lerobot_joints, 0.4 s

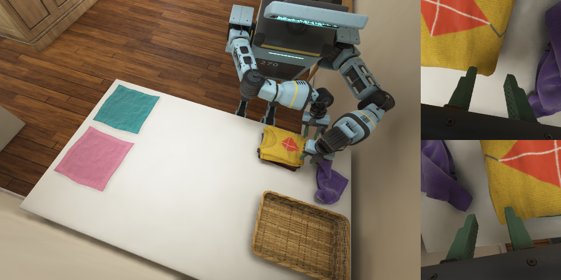R joints 116 -14 -91 82 65 -81 110, 463 200 116, 38 18 -91, -17 -95 -25, 37. L joints 115 29 -82 78 87 -94 -142, 598 175 125, -1 -3 -100, 18 98 -3, 37. Torso joints 392. Base. Camera 1038 -236 969, -46 -4 -88, -19 98 5
{"right_j1.pos": 115.8, "right_j2.pos": -13.6, "right_j3.pos": -91.0, "right_j4.pos": 81.7, "right_j5.pos": 64.6, "right_j6.pos": -81.3, "right_j7.pos": 109.8, "right_grip.pos": 34, "left_j1.pos": 114.5, "left_j2.pos": 29.4, "left_j3.pos": -82.3, "left_j4.pos": 77.5, "left_j5.pos": 87.3, "left_j6.pos": -93.9, "left_j7.pos": -142.2, "left_grip.pos": 34, "t1.pos": 391.5, "forward.pos": 0.0, "left.pos": 0.0, "turn_left.pos": 0.0}

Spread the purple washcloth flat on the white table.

{"right_j1.pos": 117.7, "right_j2.pos": -11.2, "right_j3.pos": -88.0, "right_j4.pos": 85.6, "right_j5.pos": 65.4, "right_j6.pos": -82.8, "right_j7.pos": 110.8, "right_grip.pos": 34, "left_j1.pos": 117.5, "left_j2.pos": 28.3, "left_j3.pos": -83.1, "left_j4.pos": 77.8, "left_j5.pos": 88.5, "left_j6.pos": -95.8, "left_j7.pos": -140.7, "left_grip.pos": 34, "t1.pos": 392.3, "forward.pos": 0.1, "left.pos": -0.1, "turn_left.pos": 0.0}
